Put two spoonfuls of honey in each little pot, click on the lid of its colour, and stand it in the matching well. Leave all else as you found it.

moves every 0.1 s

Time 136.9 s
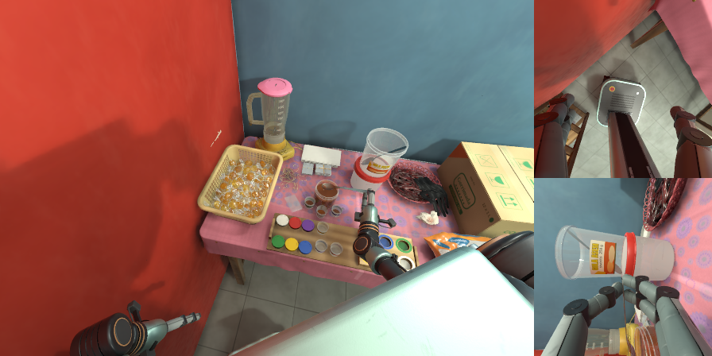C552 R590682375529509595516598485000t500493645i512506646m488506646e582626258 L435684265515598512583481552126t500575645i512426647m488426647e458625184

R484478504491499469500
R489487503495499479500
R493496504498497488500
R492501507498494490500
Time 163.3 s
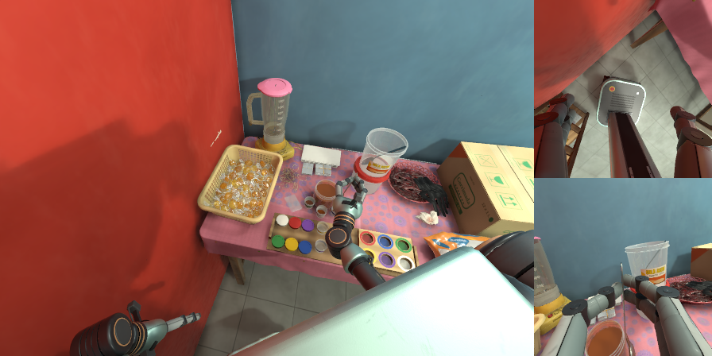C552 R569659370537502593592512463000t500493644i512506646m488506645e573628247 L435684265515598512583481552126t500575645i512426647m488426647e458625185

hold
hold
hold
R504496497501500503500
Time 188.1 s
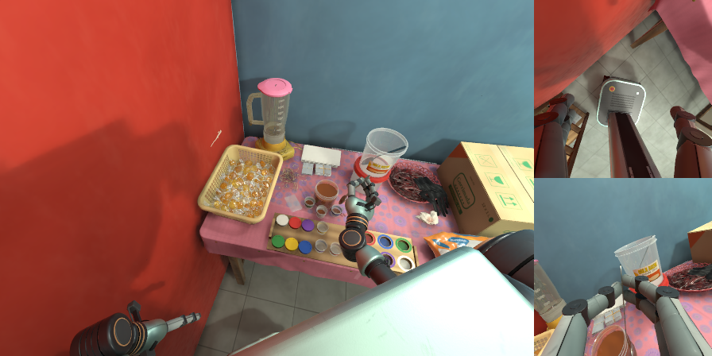C552 R578658368536504593585539466000t500492645i512505645m488506645e582625245 L435684265515598512583481552126t500575645i512426647m488426647e458625185

R538514489509500532500
R536521489510500534500
R534525489510501535500
R529528491510501534500
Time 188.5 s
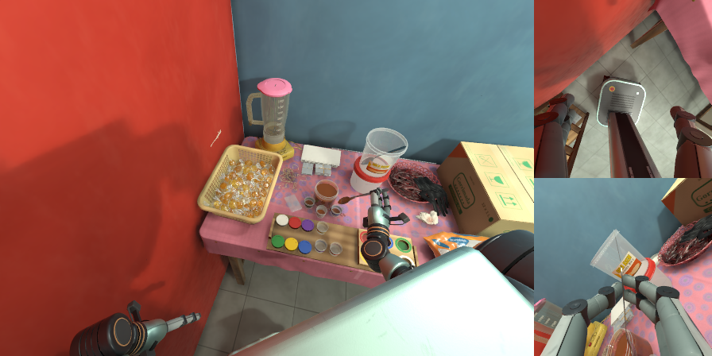C552 R593668363533508594556579474000t500493644i512506646m488506645e593619245 L435684265515598512583481552126t500575645i512426647m488426647e458625185

R524530493510500533500
R518532494509500533500
R514532495508500532500
R509530496508500529500
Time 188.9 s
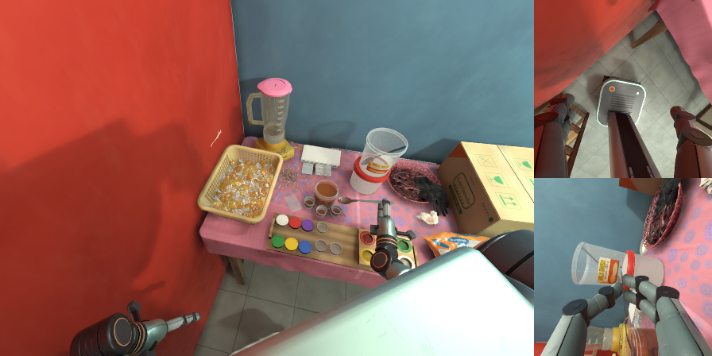C552 R601682361528510595515598486000t500493644i512506646m488506645e592620248 L435684265515598512583481552126t500575645i512426647m488426647e458625185

R505526498507500525500
R501520499505501520500
R499514501504501515500
R485506518502500508500
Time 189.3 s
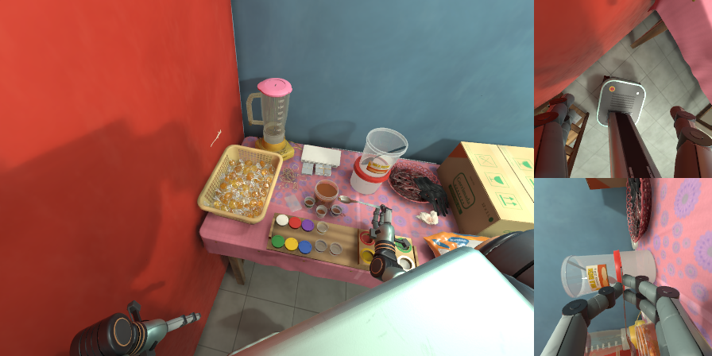C552 R601690362527510596489599493000t500493644i512506646m488506645e587623253 L435684265515598512583481552126t500575645i512426647m488426647e458625185

R470500539500500502500
R466489544497500491500
R472479533494500479500
R480474519492500471500
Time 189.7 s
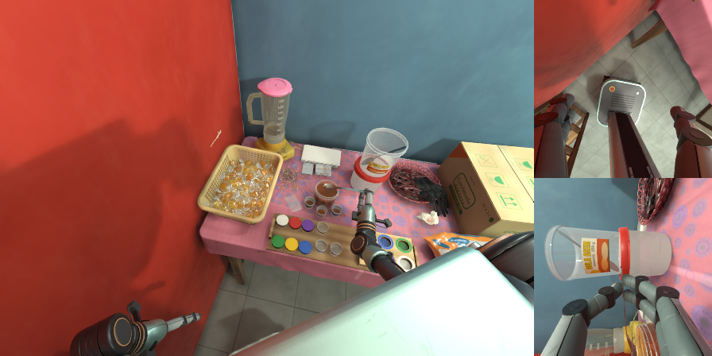C552 R590686376528510596502599489000t500493644i512506646m488506645e579627261 L435684265515598512583481552126t500575645i512426647m488426647e458625184

R486474507490500467500
R490480501491499469500
R493489501495498479500
R494498504498497488500
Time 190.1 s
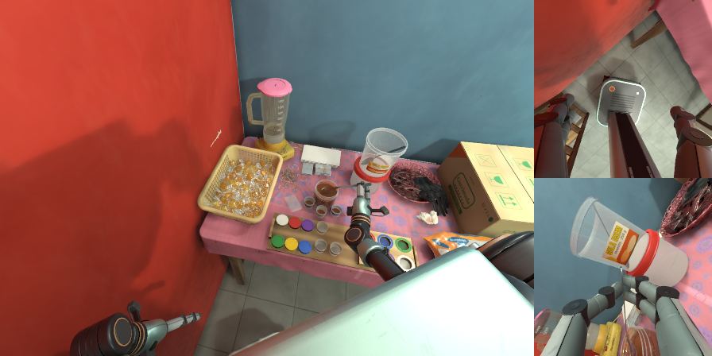C552 R585678379530509595542588479000t500493644i512506646m488506645e579627260 L435684265515598513583481552126t500575645i512426647m488426647e458625185

R491504507498494490500
R488507509498492488500
R487509510498490487500
R486510511498489488500
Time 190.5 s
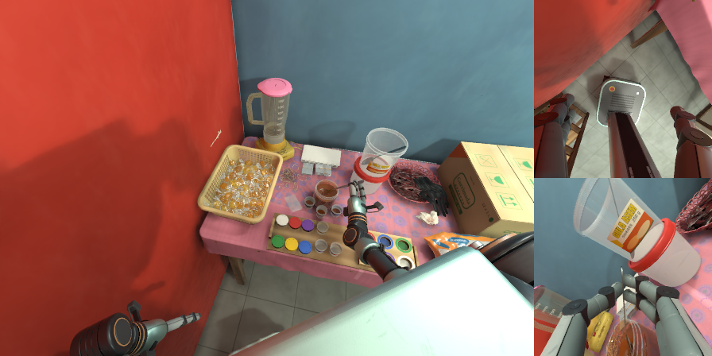C552 R580682384520507598560578482000t500493644i512506646m488506645e576628264 L435684265515598512583481552126t500575645i512426647m488426647e458625185

R488512510499488492500
R491512508499488495500
R494509505499491497500
R496505503500495498500t500516492i500487494m500486493
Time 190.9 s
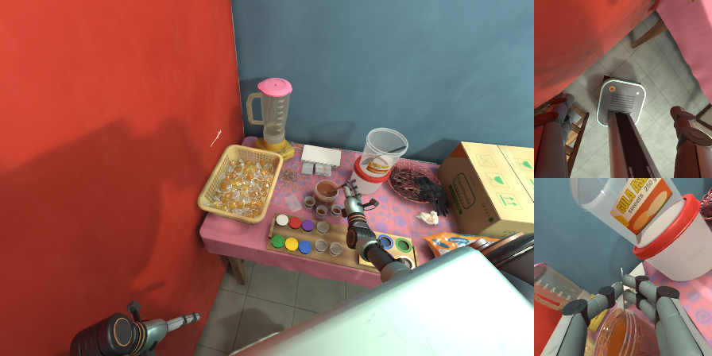C552 R576686387506507600567574490000t500493644i512506646m488506645e574627270 L435684265515598512583481552126t500575645i512426647m488426647e458625185

R498501501500497499500t500504499i500497499m500497499
Rt500499500i500501500m500501500
Rt500498500i500502500m500502500
Rt500497499i500503499m500503499
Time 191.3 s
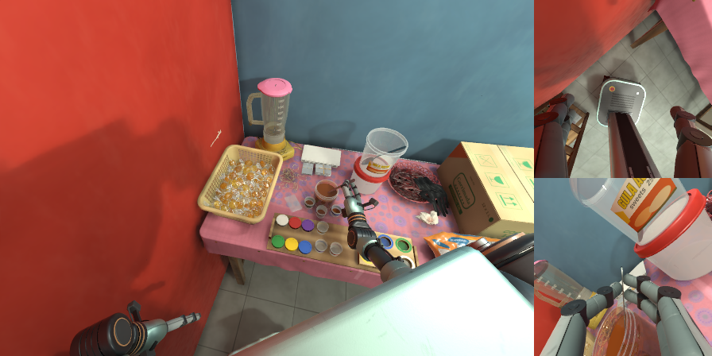C552 R575687387504507600567573492001t500490645i512508646m488508646e574627272 L435684265515598512583481552126t500575645i512426647m488426647e458625185

R500499499t500495500i500506500m500505500
Rt500487500i500513500m500512500
Rt500489501m500511501
Rm500509501
